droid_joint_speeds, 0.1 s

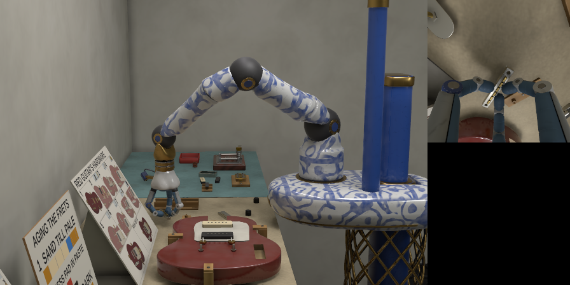R joints -37 55 -42 96 46 49 132, 549 61 27, -1 -1 -100, -93 -37 1, 14, tips 0 -17 132, 12 8 131, -12 7 131. Torso joints 591. Base. Camera 387 1869 600, 1 -98 -19, -100 -1 -1

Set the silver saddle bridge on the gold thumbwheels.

[-0.41, -0.37, -0.06, 0.19, -0.28, 0.07, -0.12, 1.00, 0.000, 0.000, 0.000, 0.000, 0.000, 0.000, 0.000, 0.000, 0.000, -0.001, 0.000, 0.000, 0.00]
